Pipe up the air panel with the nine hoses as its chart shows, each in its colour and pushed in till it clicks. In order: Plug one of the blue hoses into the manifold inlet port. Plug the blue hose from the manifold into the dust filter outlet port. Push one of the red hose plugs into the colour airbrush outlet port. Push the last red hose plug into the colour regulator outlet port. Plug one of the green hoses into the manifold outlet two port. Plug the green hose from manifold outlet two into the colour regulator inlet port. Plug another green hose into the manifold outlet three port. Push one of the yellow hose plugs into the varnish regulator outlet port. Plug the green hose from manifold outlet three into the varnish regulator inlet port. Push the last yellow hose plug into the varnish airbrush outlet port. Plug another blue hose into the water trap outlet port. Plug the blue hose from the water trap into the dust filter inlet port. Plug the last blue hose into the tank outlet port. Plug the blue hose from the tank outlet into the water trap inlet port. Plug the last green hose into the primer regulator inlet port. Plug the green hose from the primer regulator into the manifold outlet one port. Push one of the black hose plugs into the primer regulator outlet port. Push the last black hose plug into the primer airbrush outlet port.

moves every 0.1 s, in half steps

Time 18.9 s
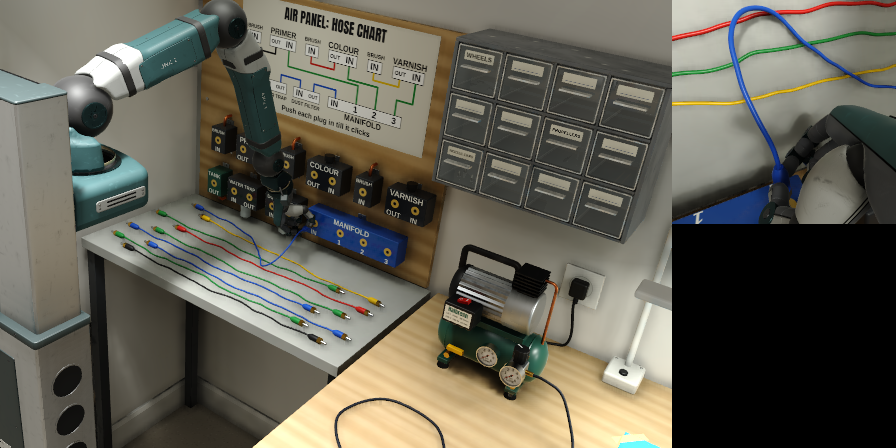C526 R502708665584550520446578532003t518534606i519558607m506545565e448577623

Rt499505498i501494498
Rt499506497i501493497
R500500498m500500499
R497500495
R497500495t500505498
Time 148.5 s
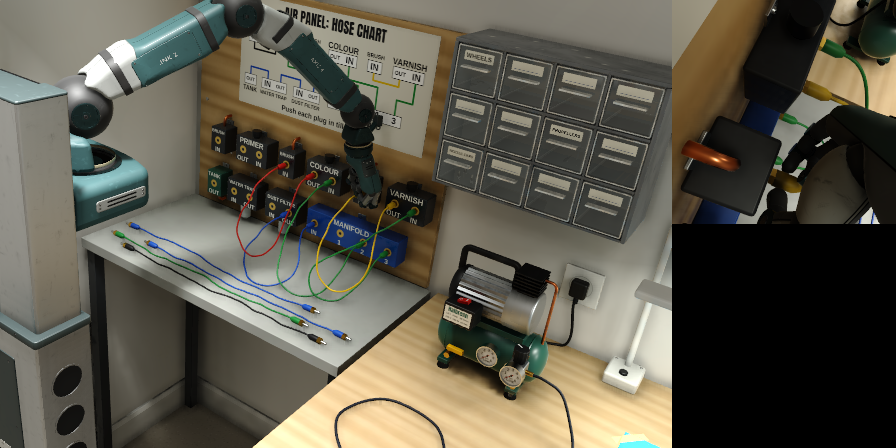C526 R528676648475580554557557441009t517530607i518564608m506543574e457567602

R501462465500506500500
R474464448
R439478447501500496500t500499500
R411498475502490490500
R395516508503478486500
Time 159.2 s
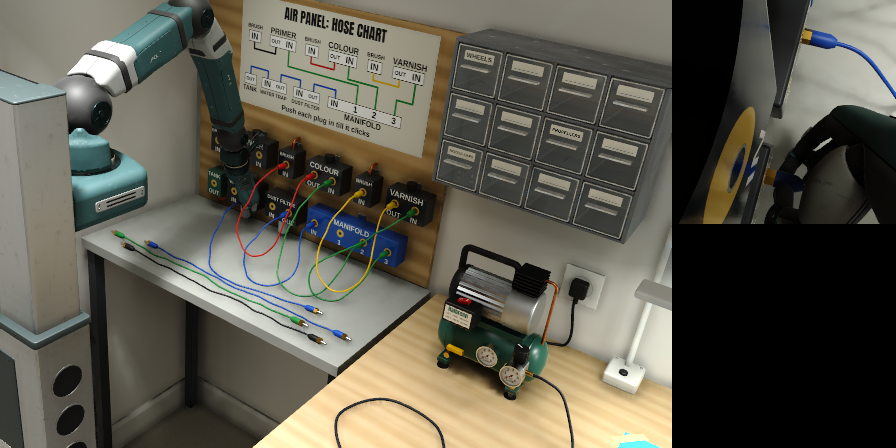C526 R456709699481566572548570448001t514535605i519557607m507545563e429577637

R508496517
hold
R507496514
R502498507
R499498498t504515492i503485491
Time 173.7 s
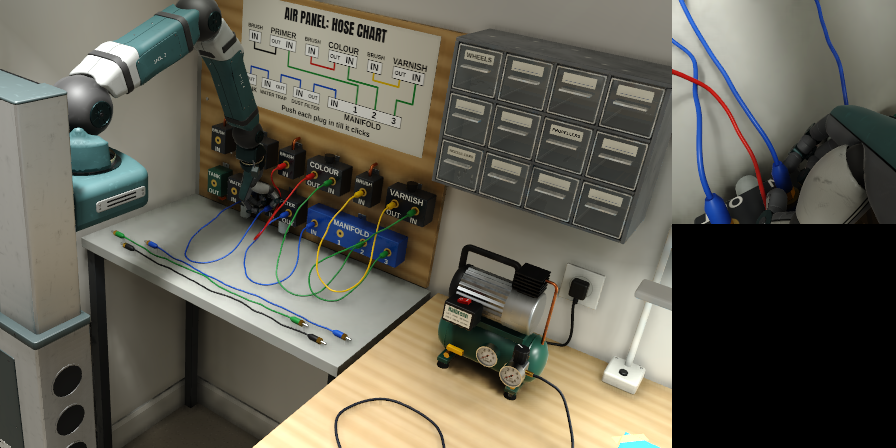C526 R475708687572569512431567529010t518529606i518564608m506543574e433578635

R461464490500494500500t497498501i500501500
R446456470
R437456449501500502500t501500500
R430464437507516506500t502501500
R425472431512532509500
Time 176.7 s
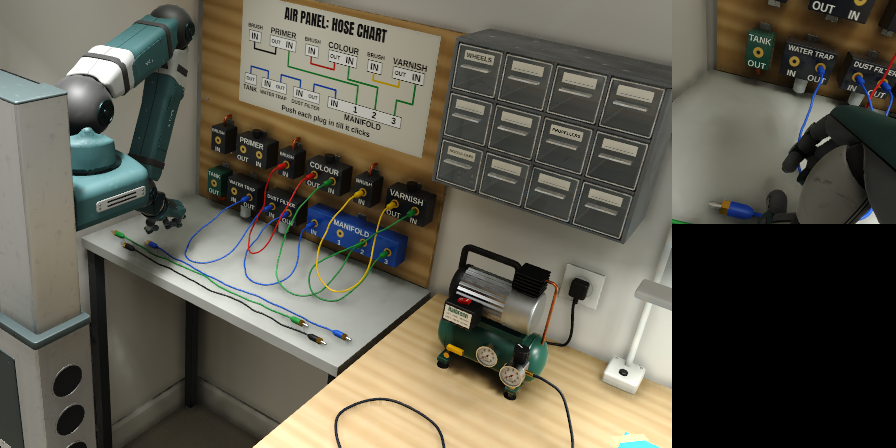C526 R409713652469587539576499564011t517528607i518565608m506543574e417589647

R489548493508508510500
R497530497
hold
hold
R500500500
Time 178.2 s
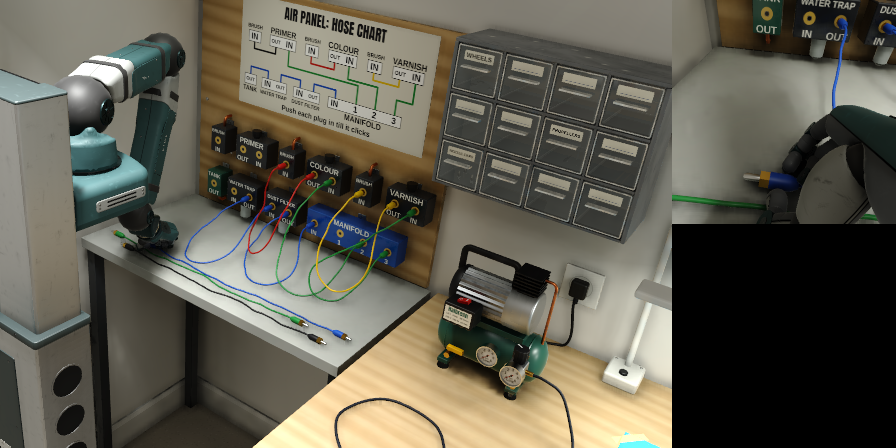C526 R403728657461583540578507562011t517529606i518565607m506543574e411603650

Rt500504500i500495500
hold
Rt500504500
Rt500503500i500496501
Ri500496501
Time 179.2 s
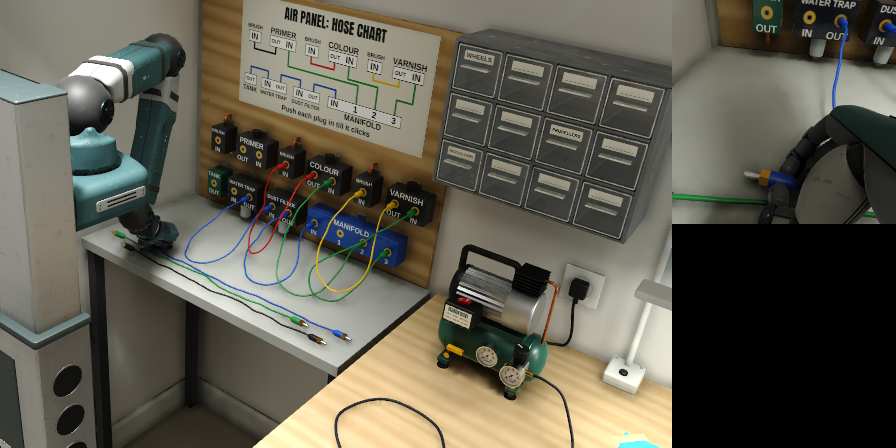C526 R403728657461583540578507562002t518533606i519557607m507543572e411603650

Rm500500497
Rt500507497m500500497
Ri501494498m500500497
R500496500m500500497
R501468502500502502500i501493497m500500497
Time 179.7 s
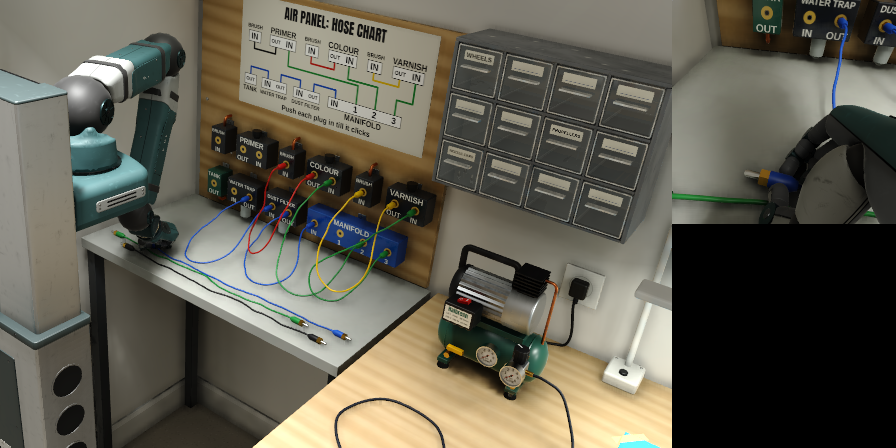C526 R403728657461583540578507562002t518534606i518557607m507544567e411603650

R504438509499506506500i501494497m500500497
R511436523498518516500t500504498i501496499m500500497
R515452539495530528500i501497499m500501498
R518472550494536533500m500501500
R520484552493540535500i500496498
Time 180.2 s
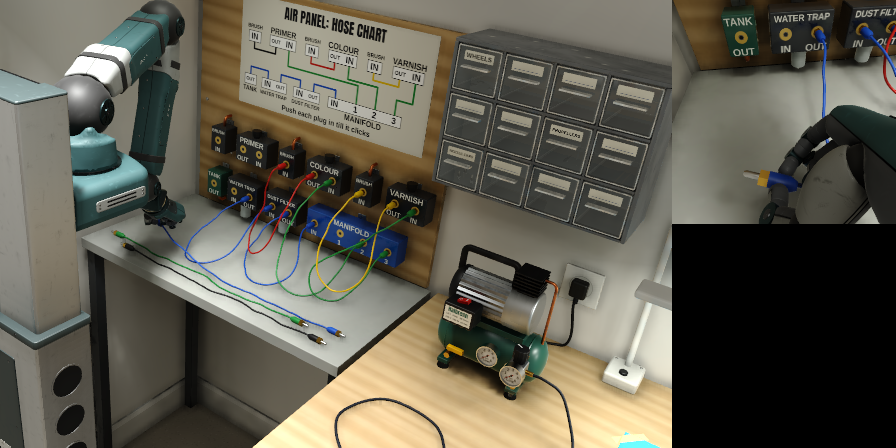C526 R406715665454576546586525545003t518534607i519558608m507544563e411584646

R522490553493542535500i500495498
R523490553492542533500t500505497
R522490553492542533500t500506497i501494497m500500499
R521490555492544531500t500507497i501493497
R521490555490544531500t501508496i502493496
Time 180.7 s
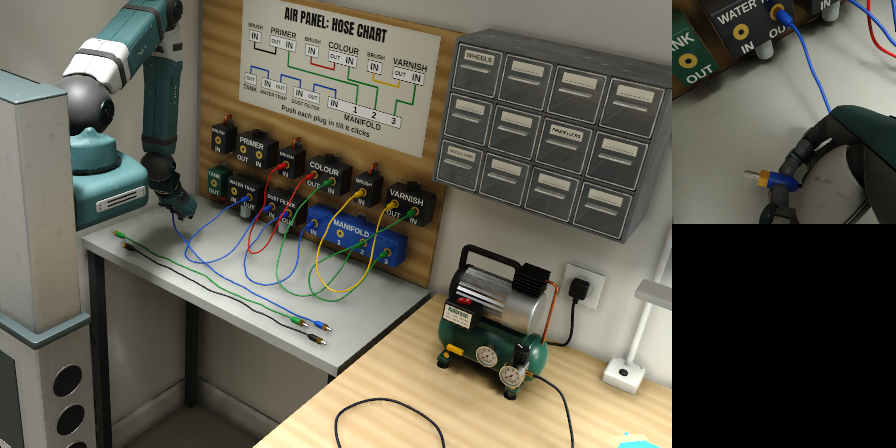C526 R411712681453564560583555507003t518534607i518557608m507545563e411576643

R522490553490544531500
R521488555491546529500i501493496
R521488555489546526500
R521490557489546526500
R521490557490546522500
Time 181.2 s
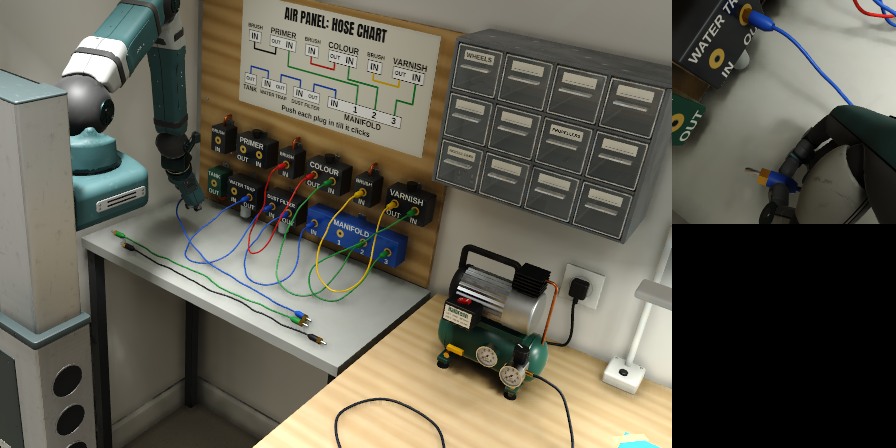C526 R417709697466560573560573468002t518534606i518557608m507545563e409573642

R523492555492536516500
R527496554495526511500
R531502549497516505500
R527504540500508502500
R517502523t500506497i501494497
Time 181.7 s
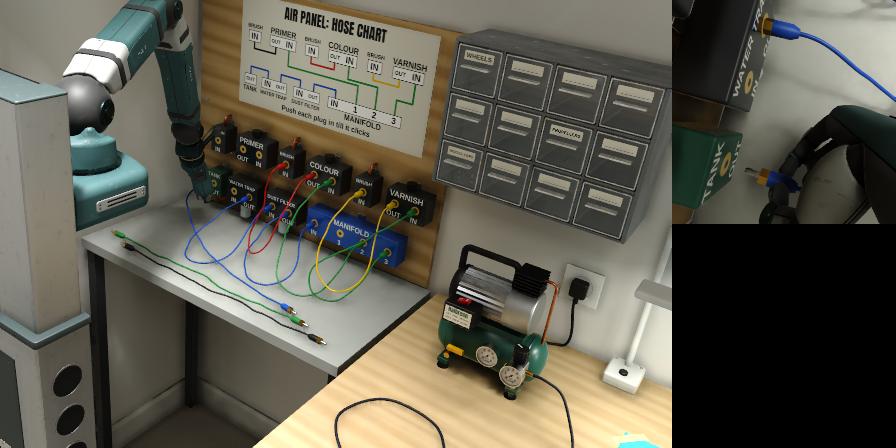C526 R424708711477560576544577453002t518534606i518557608m507545563e411577644

Rt500505498i501495498m500501499
R502500500500500500500t500503499i501497499
Rm500500501
hold
Rm500499502
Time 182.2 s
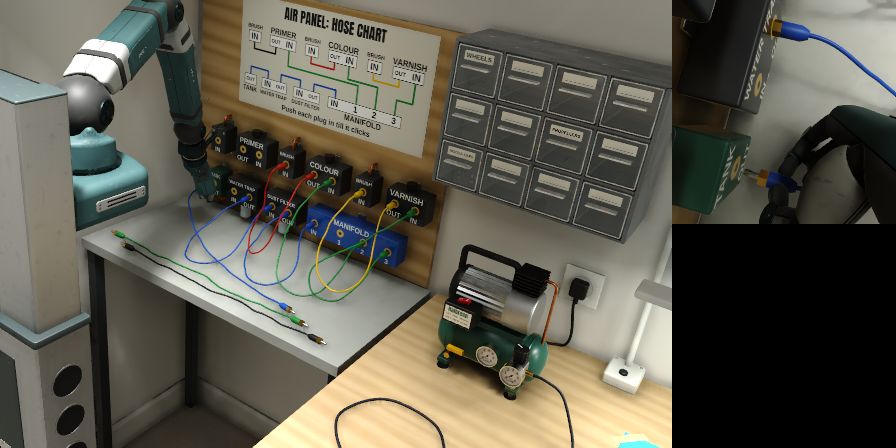C526 R425708712477560577544577453003t518534607i519557608m507545563e411577644

R502498500
R508496502505498497500
R511496505507496496500
R509498506
R506500508
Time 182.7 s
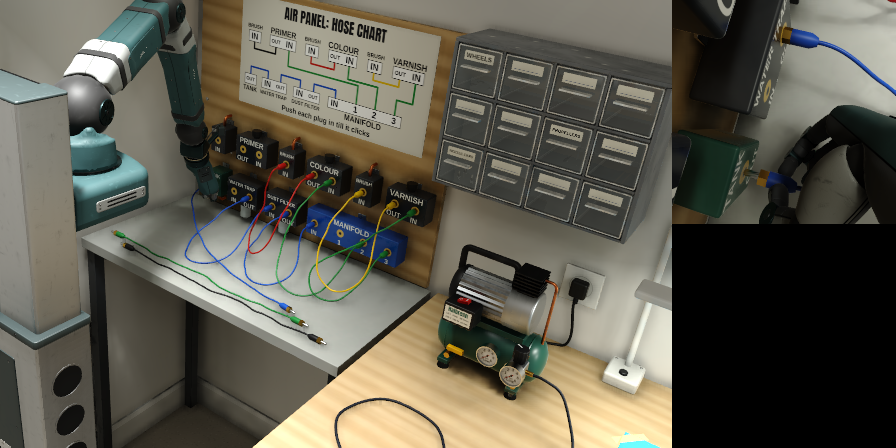C526 R427708713477558578546577456002t518534607i519557608m507544564e412578644

hold
hold
R501500502502502500500
R501500504502504500500t501506497i501494496m500500501
Rt501509495i501491494
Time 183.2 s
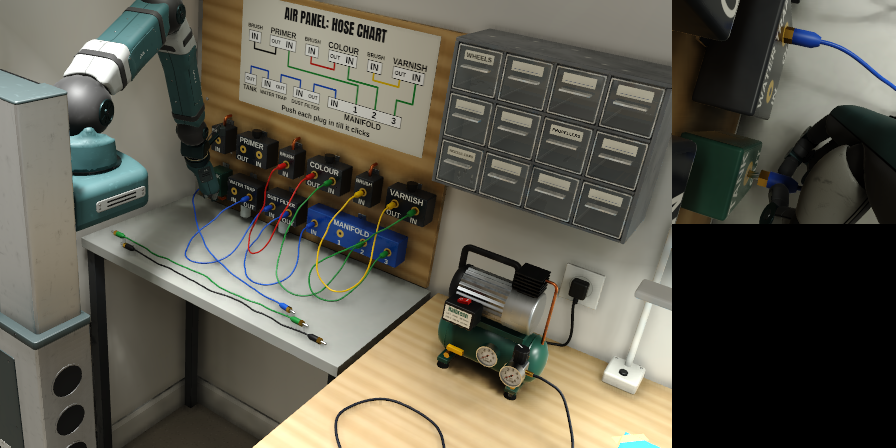C526 R427708714478557579545578456002t518534607i519557608m507544565e412578644

R501500504t502513494i502488493m500500499
Rt502515492i503486492
R503500505500502500500t502517491i503484490m500501498
R507500512498502501500t503519489i504483488
R511498521496504501500t503521487i505481486
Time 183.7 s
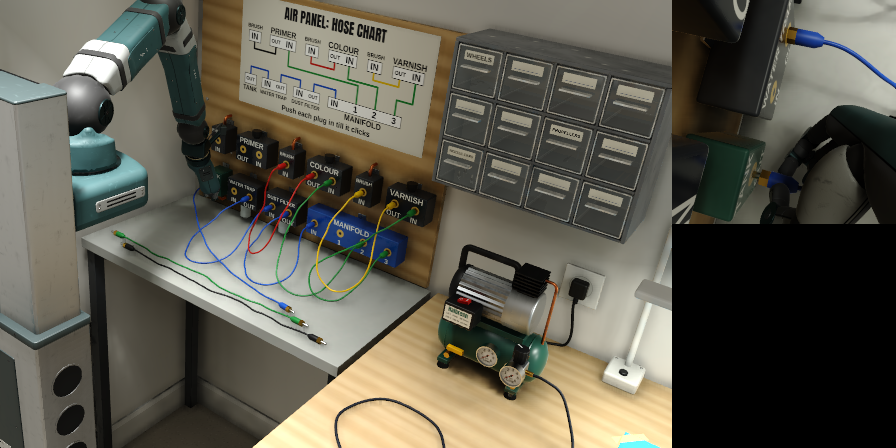C526 R428708715478558578544577455002t517534606i519557608m507545563e412578644

R514498526495504503500t503522487i504480485
R515498529498504501500i505480485
R514498526t505521487
hold
hold
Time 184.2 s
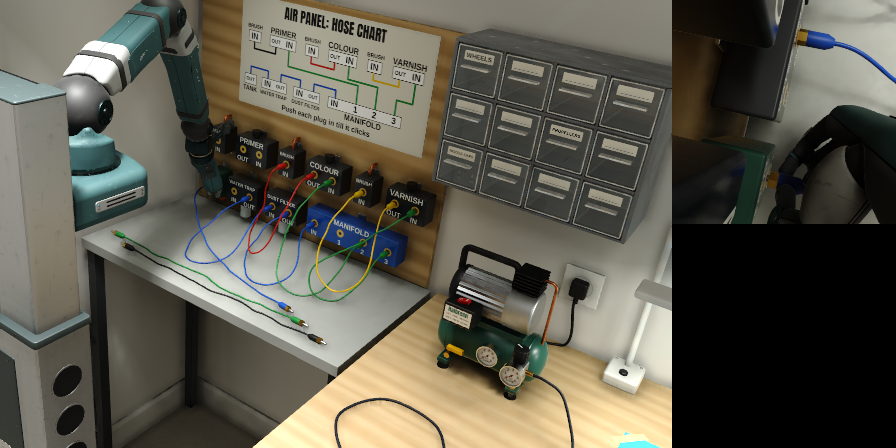C526 R429708718479559578542577452001t513536605i518558608m507545563e413580645

R507498514500500500500
hold
R504498509
R501498504
R499500498t506515492i504483489
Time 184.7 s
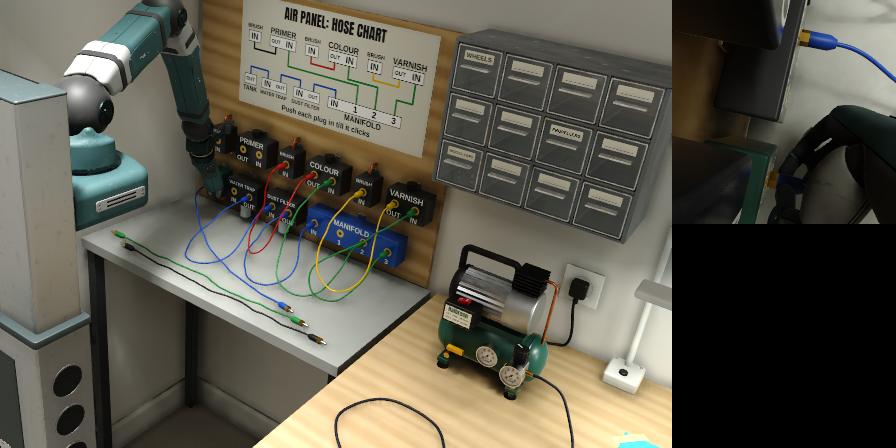C526 R430708718479559578542577452001t513536605i518558609m507545563e413580645

R499500498t502505498i501494497
R499500498t500499500i500501500
Rt499497500i500503500
Rt499495500i499505500
Rt501493501i499507499m500499505
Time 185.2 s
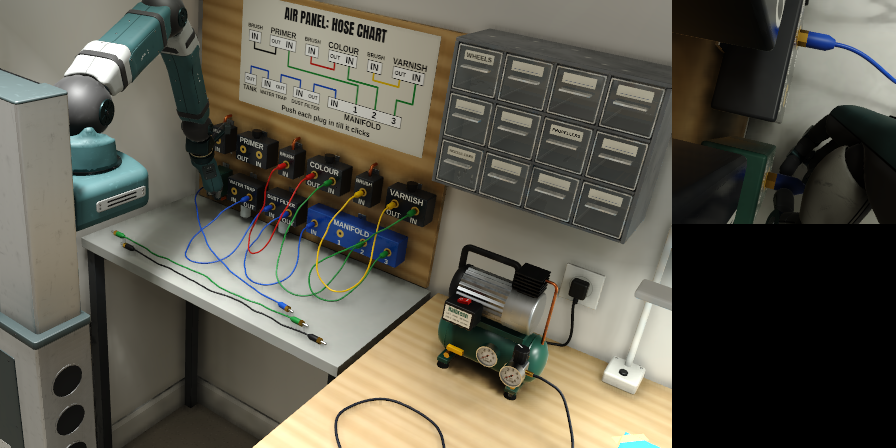C526 R429708717479559578542577452007t513531606i518562609m507545563e413580645

Rt503497501i499505499m500500506
Rt504500500i500502499m500500506
Rt503501500i500499500m500500506
Ri500499500
Rt501500500m500499504
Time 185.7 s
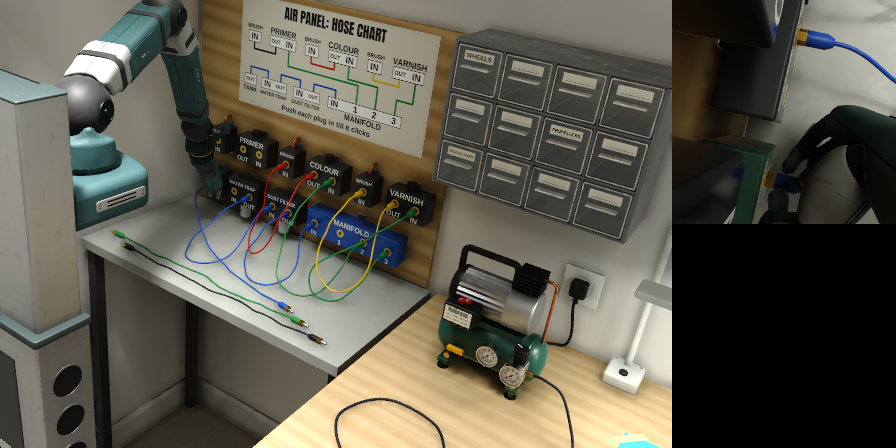C526 R429708717479559578542577452010t517530606i517565608m507544573e413580645

Rm499500501
Rm499499501
R501498496t500499500i500501499
R504484478500502500500i500501500m500500501
R503472457
R488468435500496498500
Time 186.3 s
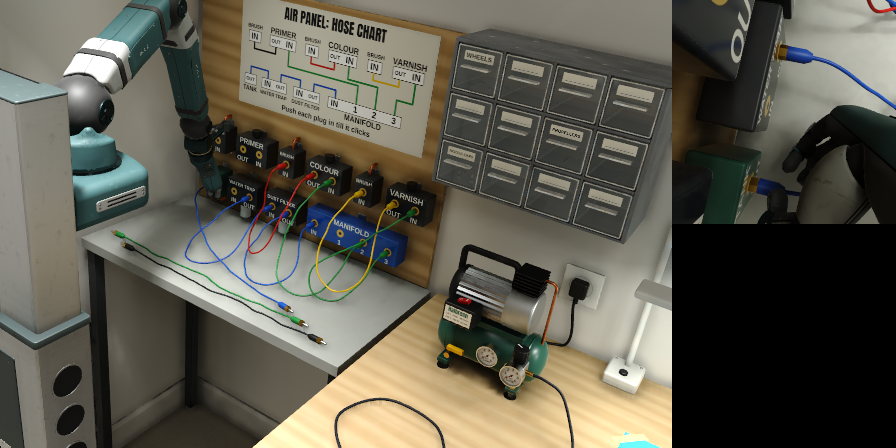C526 R430704713480559578542577452011t517529606i518565608m506544574e413575642

R474470417499490496500
R484468403501478490500
R502464395501466482500
R516464390500460477500
R523468392501458473500
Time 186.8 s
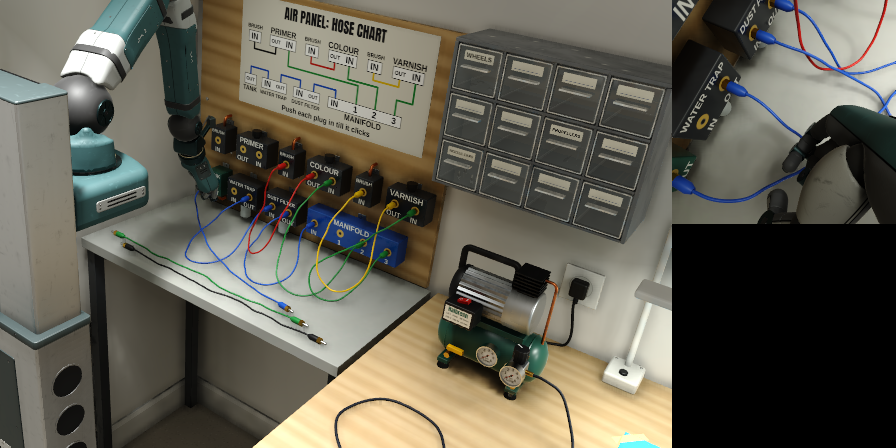C526 R428694682468563571565569468011t517529606i518566608m506544574e415559632

R533478397499456471500
R543486404496458468500
R554496411494458466500
R560504418492460465500
R562512425489462464500
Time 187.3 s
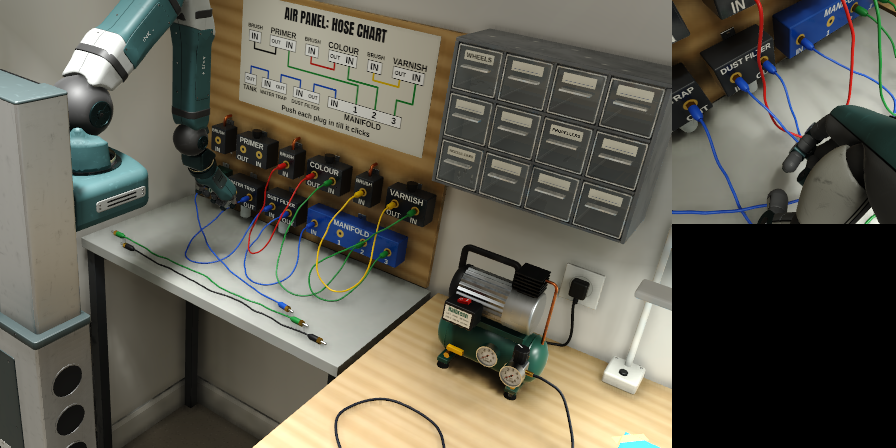C526 R441693657466577554590543496011t517529606i518566608m506544574e427554622

R565516430487462464500
R565516432485462463500
R565516432481464462500
R562516433478464464500
R562516433476464465500
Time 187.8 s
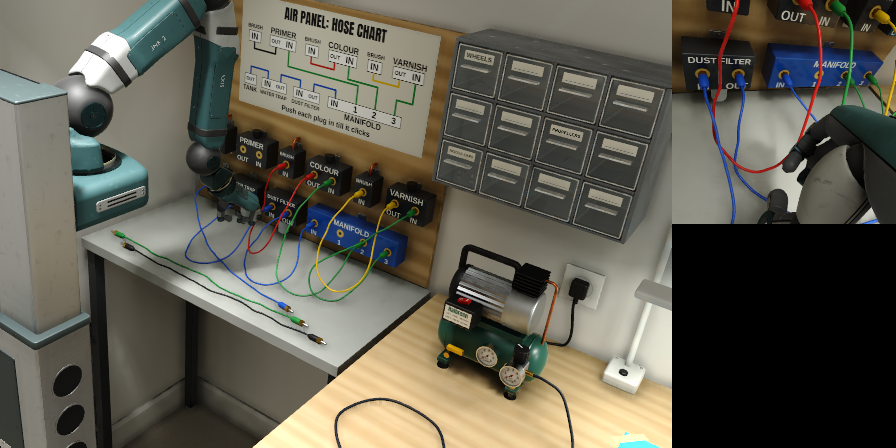C526 R459698638481594529596512526011t517529606i518566608m506544574e441558614

R560516435476466465500
R558516436473466466500
R556518434471466468500
R556520434469468467500
R552522433469468469500
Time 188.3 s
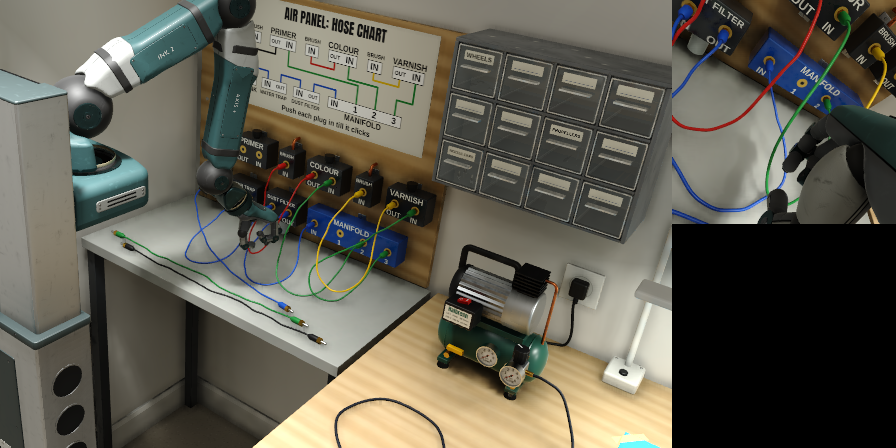C526 R475703620507600500584494554011t517529606i518566608m506544574e453563605

R550524432466470471500
R549526430464470470500
R545530427464470472500
R541536430463474474500
R536544439468478479500
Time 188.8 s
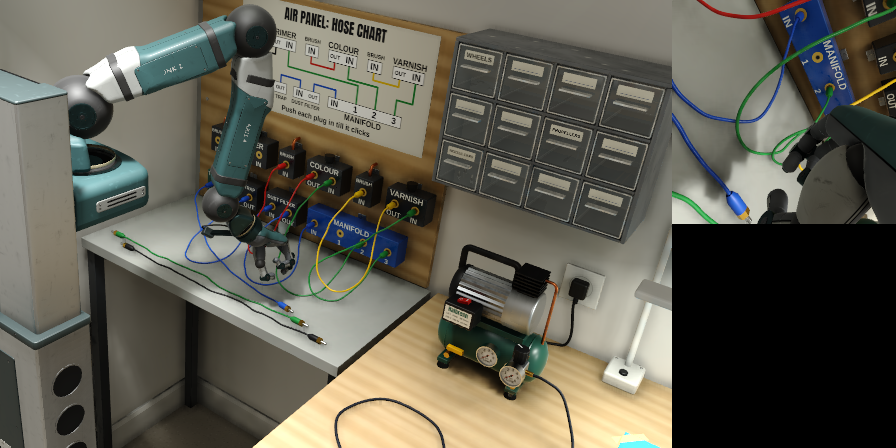C526 R488712601535590474565497576011t517529606i518566608m506544574e465574596

R523548460479486486500
R509546480489494493500
R502530492
R501510496
hold
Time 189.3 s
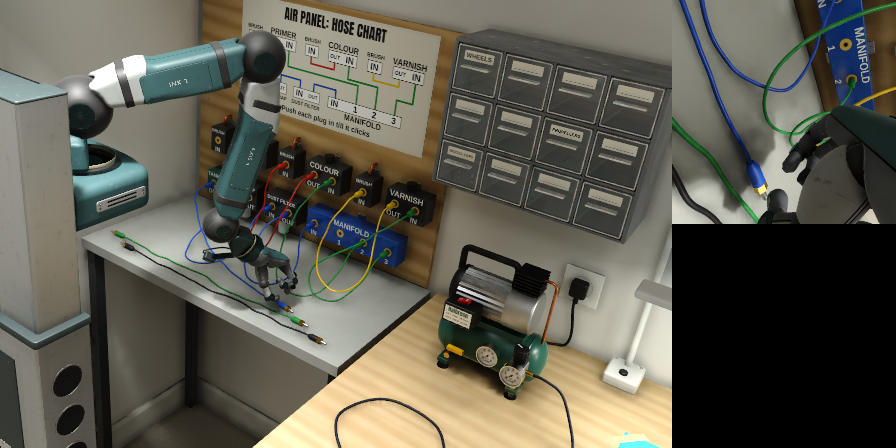C526 R490719596540586469561500579011t517529606i518566608m506544574e470585593

hold
R507520504
R515538506
R511540505
R504532501
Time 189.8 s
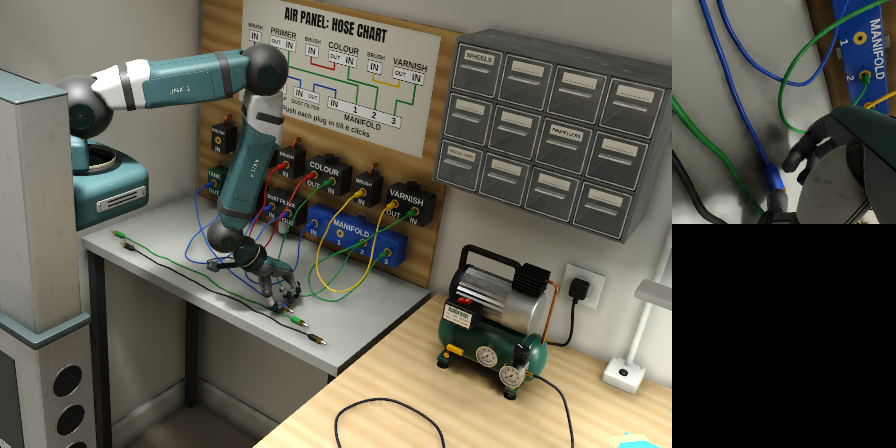C526 R493726597540586469561500579011t517529606i518566608m506544574e471591593

R500518500
hold
hold
Rt501505500i501495500
hold
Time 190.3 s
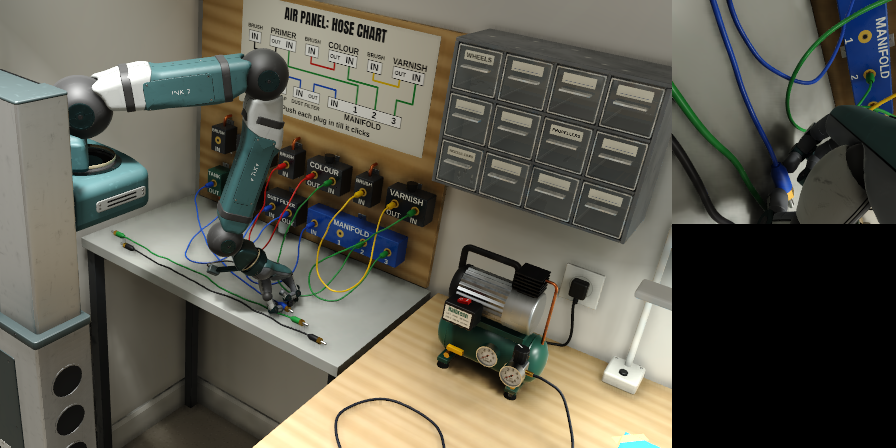C526 R493728597540586469561500579010t517529606i518565608m506544574e472593594

Ri500495500
Rt500502500i500495500
Ri500495500
Rt500499500i500499500
Rt500501499i500497499m500500499
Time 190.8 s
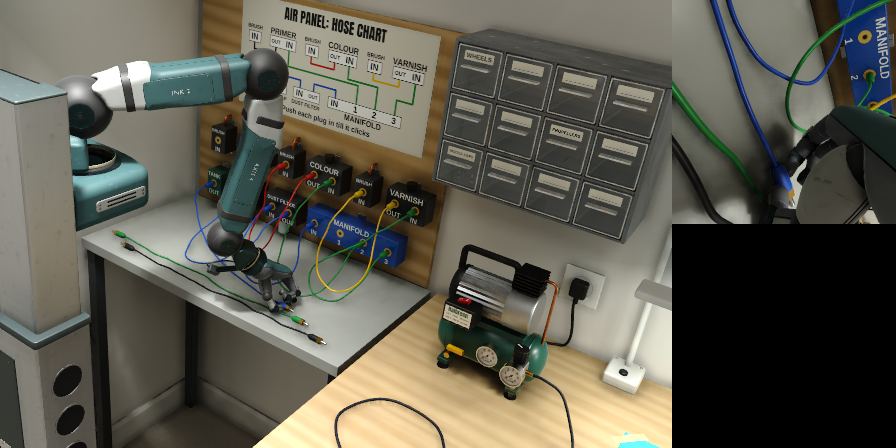C526 R493728597540586469561500579004t517532606i518559608m506544574e472593594

Rt501505497i501494497m500500497
Rt501507497i501492497
Rt501506498i501494498m500500497
Ri501493497m500500497
Rt501507497m500500497
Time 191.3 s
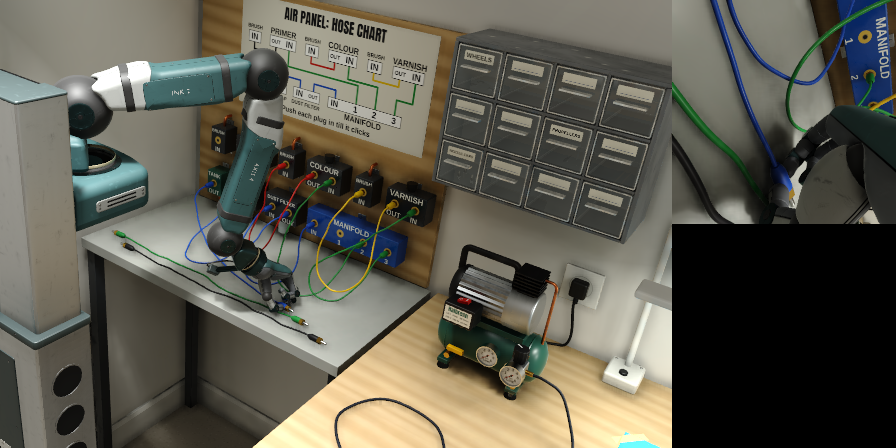C526 R493728597540586469561500579003t518533606i518558608m506544570e472593594

Rm500500497
Rm500500497
hold
Rm500500497
R500484502
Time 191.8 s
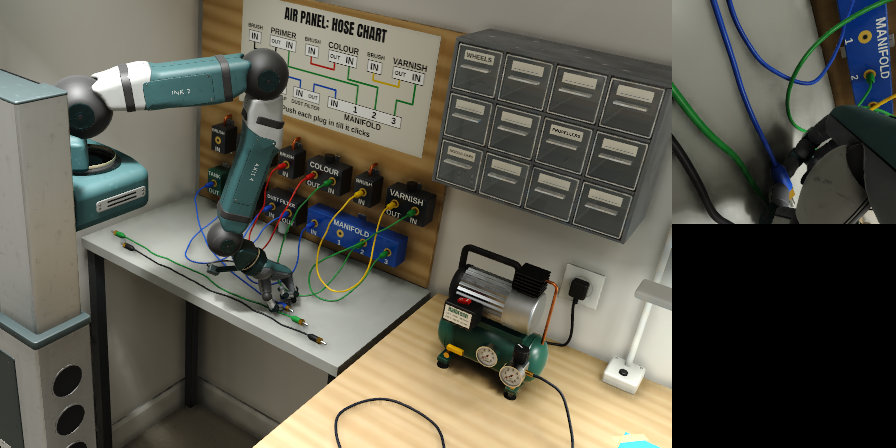C526 R492727597540586469561500579002t518534606i518558608m506544565e472593594

R499452504500498500500
R492428516496492501500t500505498i501494498m500501498
R478422536491482502500t500503499i501496499
R465426557487470503500t500504498i501495498m500501499
R454436575484460504500t500505498i501495497
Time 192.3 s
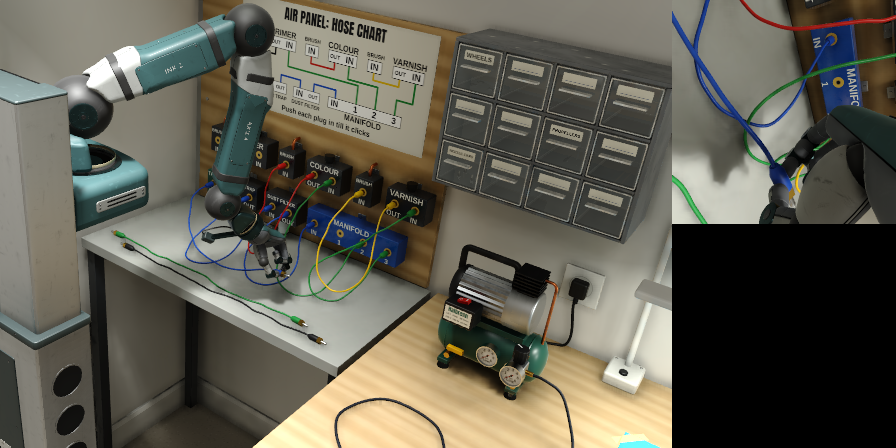C526 R487709607544585470546507588003t518534606i519558608m506545563e463574598

R446448583480454505500i501494496
R439458586480452505500t501506497i501493496
R435464585481450503500t501507497
R433472584481450501500
R430478581481450501500
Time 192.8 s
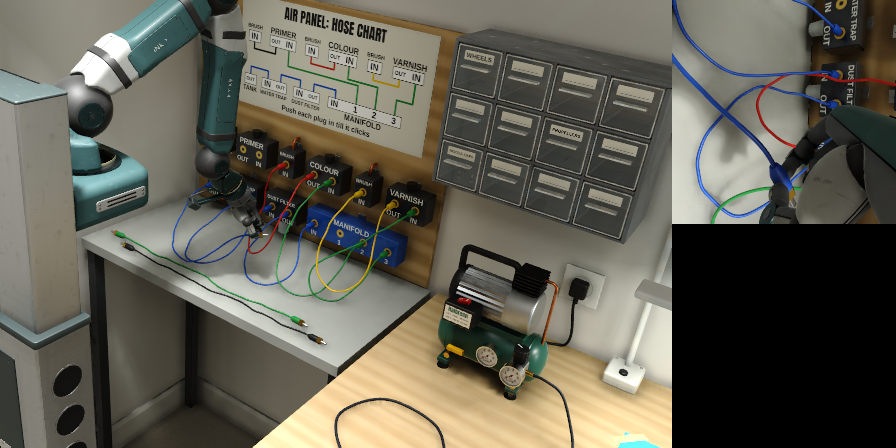C526 R471698629555581477502526597003t518534606i518557608m506545563e445559611

R430480581481450501500
R430480581482450499500
R427480583482450499500
R427484583482450499500
R428488587482448497500
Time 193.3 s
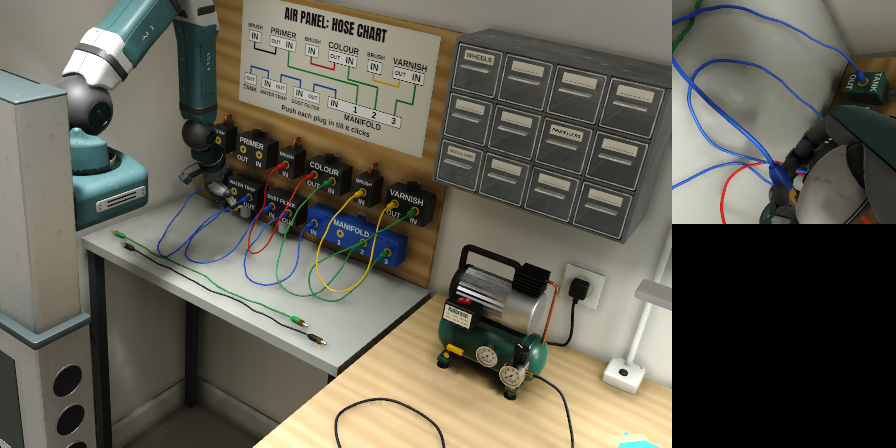C526 R455693648563577489464541584003t518534606i518557608m506545563e427552619

R433496592484450498500
R437508600484452498500
R449524603484456496500
R463538604486464497500
R474548603488470497500
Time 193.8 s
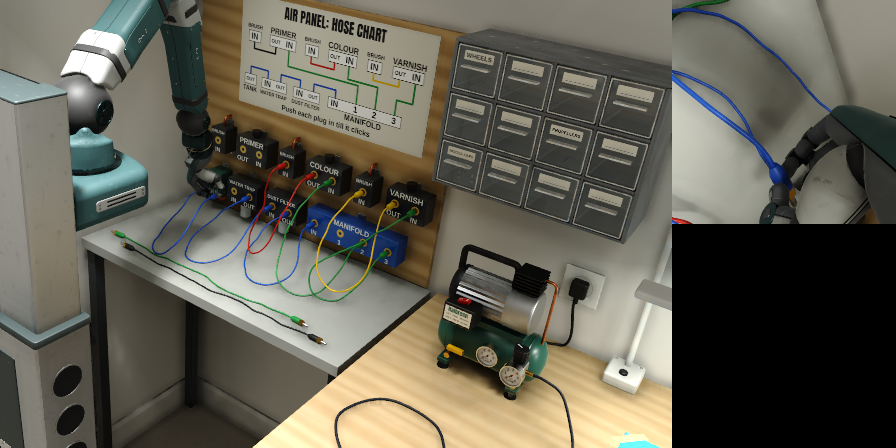C526 R441699678566575506434554552003t518534606i518557608m506545563e416558631

R481552598490476498500
R492544587494482499500
R503530571496490499500
R513518555
R520510544
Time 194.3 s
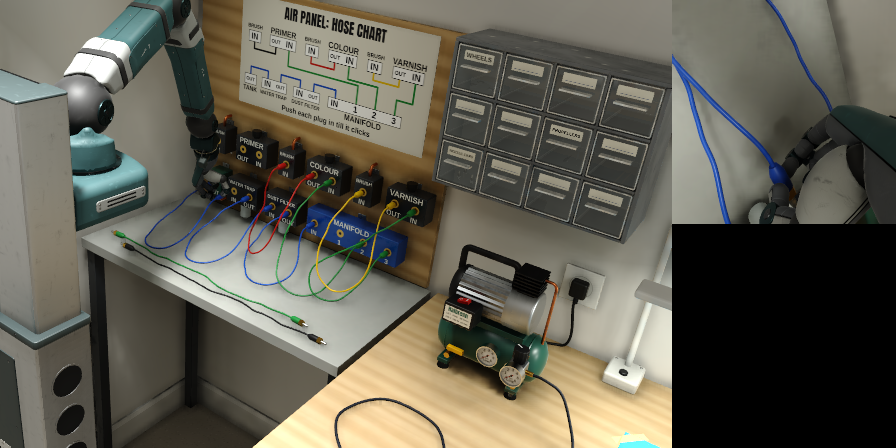C526 R442708698566574510429557541003t518534606i518557608m506545563e415574641

R519504532
R509502515i501494497
R501500502t500505497
Rt500503498i500496498
Ri501496498m500500501
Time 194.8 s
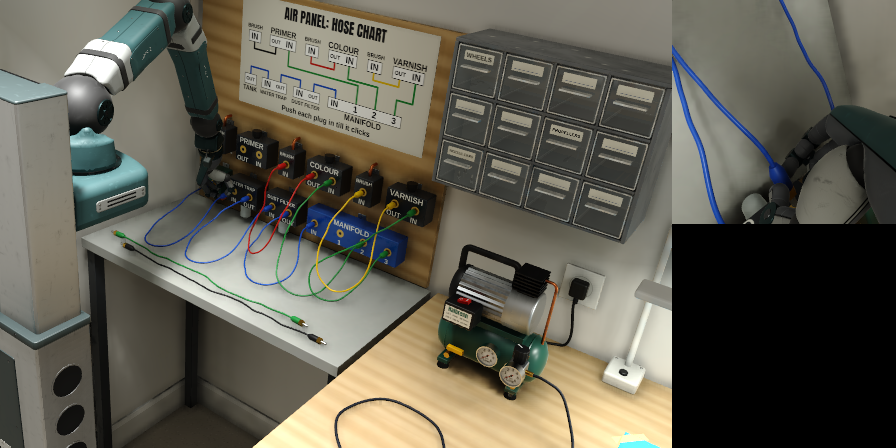C526 R444708701566574510429558541003t518534606i518558608m506545563e416577642

hold
R503500505495504503500
R505500512490510506500
R507500512490508506500
R508500510
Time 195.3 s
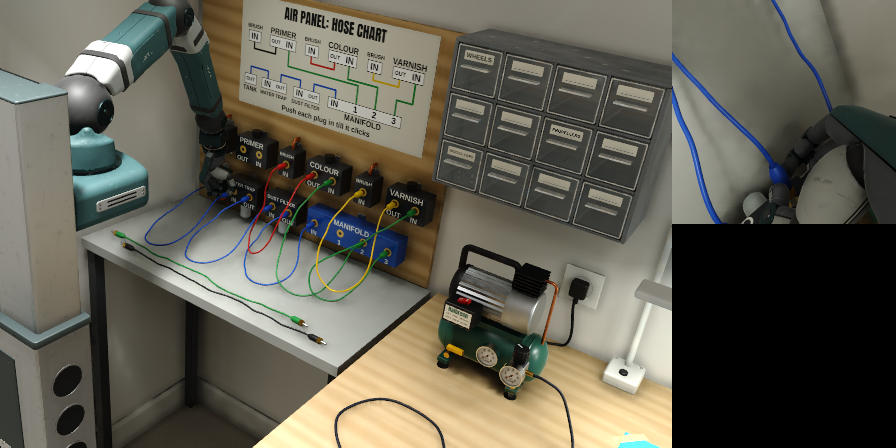C526 R445708703564577503429558541003t518534606i519558608m506545564e417579643

R504500507
R501500502t500503499m500499501
hold
hold
R501500502t501504498m500500501
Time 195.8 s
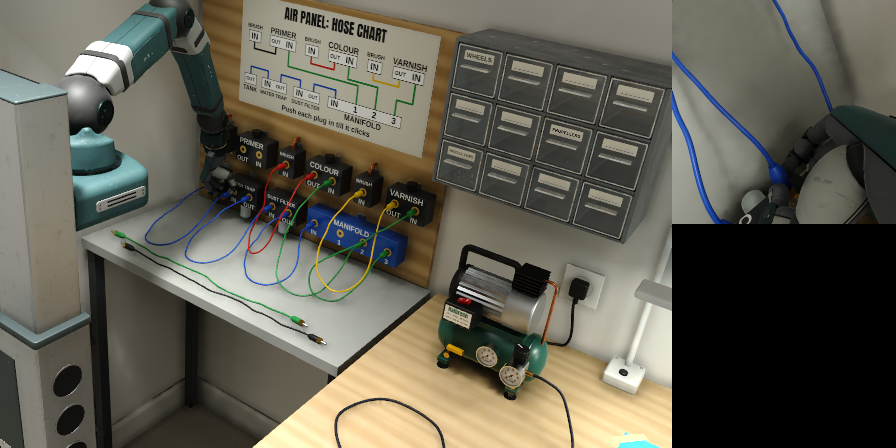C526 R446708704564577503430558541002t518534606i519558608m506544565e417580643

R503498503t501507497i501492496
R503498503498500501500t501510495i502490494m500501500
R503500505t501511494i502489493m500501498
Rt501513493i502487492
R503500505500498500500t501515492i503485491
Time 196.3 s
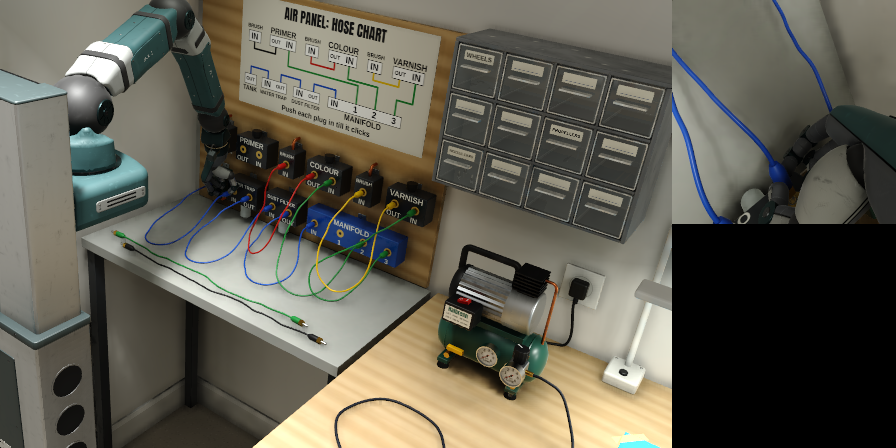C526 R446708704564577502429558541002t519534606i522557608m506545564e417580643

R508500510496494499500t501517490i502483489m500500499
R512500518492492500500t501520489i500483488
R518498527492492500500t502521487i503480486
R520498528494492500500
R516496525498494500500
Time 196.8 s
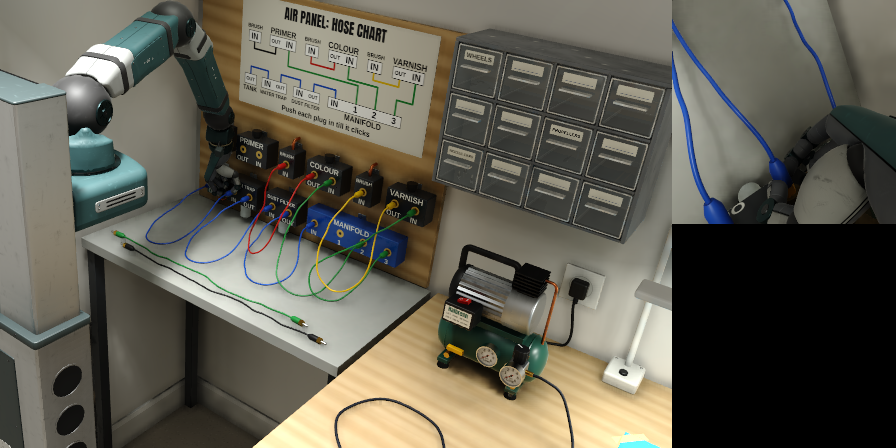C526 R448709707564577501426560531001t521535605i519557607m506545563e418585645

hold
hold
R504498507
R498498500t500516491i503484490
R499500498500500500500t500506497i501494497
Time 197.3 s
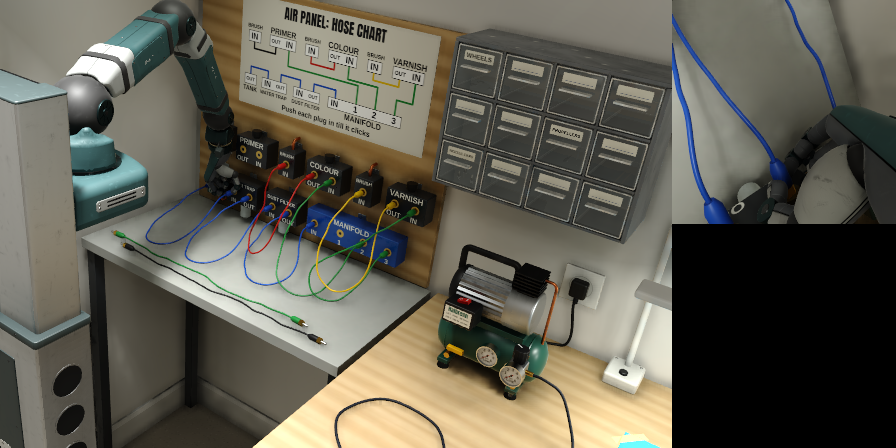C526 R448709707564577502427560531001t520535606i519557608m506545563e418584644

Rt500499500i500501500
R500500500t500497500i500503500
Rt501495500i500504499
Rt499494501i500505500m500499505
Rt498497501i499505500m500500506
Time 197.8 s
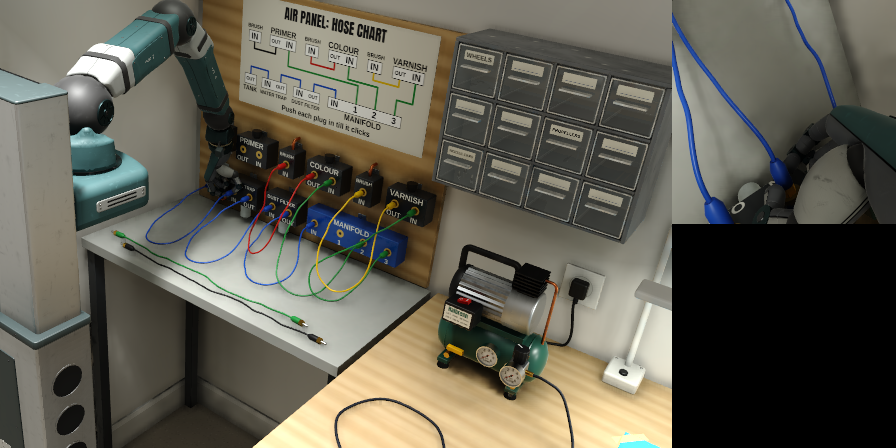C526 R448709707564577502426560531010t520529606i519563608m506544566e418584645

Ri499502500m500500506
Rt497501500m500500506
Rm500499505
hold
Rt498501500
Rm500500501
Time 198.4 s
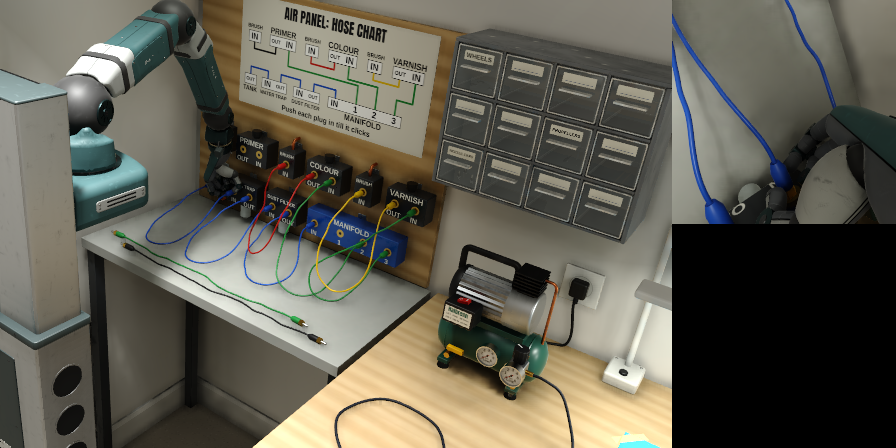C526 R447709706564577502426560531010t518530606i518565608m506544573e418584644

R498496500
R484482498500496500500
R468466490500494500500t498499500i500501500
R458462460500496500500t500498500
R458468431
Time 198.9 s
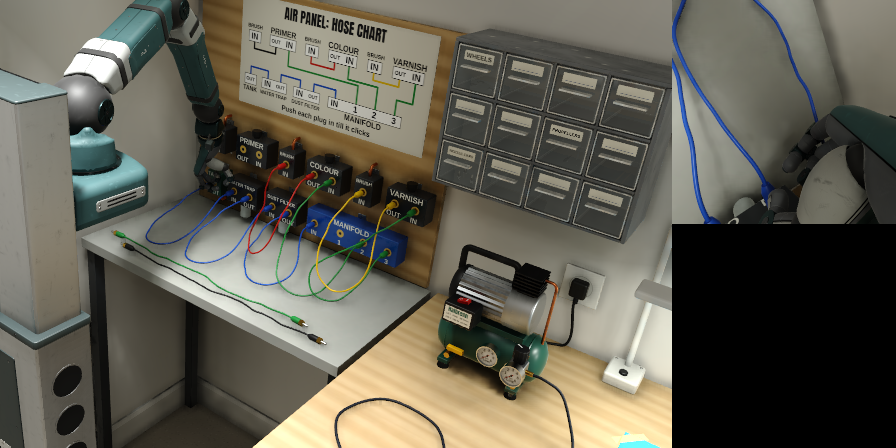C526 R440702701564577504426560529011t517529606i518565608m506544574e414575642

R475468411504506501500
R495466398508516500500
R511466391512524501500
R519470391512528501500
R531478394512532501500
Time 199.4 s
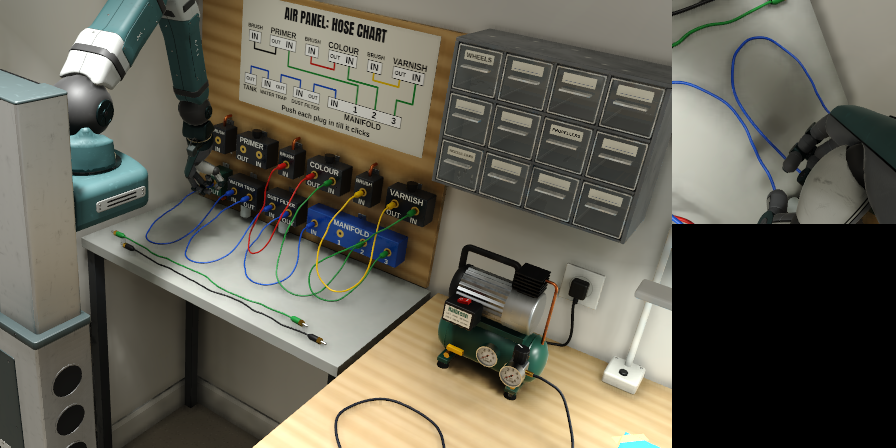C526 R441693672564577500433556549011t517528606i518565608m506544574e415556630

R541488395515536500500
R553498398516542500500
R562508402516546500500
R567518406517546498500
R572522411519548497500
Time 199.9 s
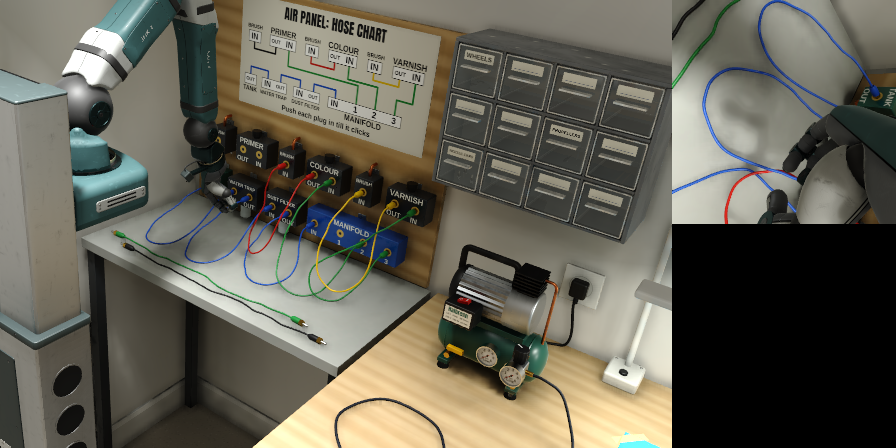C526 R455695645562577486461545580011t517528606i518565608m506544574e426552620

R574524414519550497500
R574524414517548496500
R574526414518548494500
R572526411518550494500
R572526411518550494500
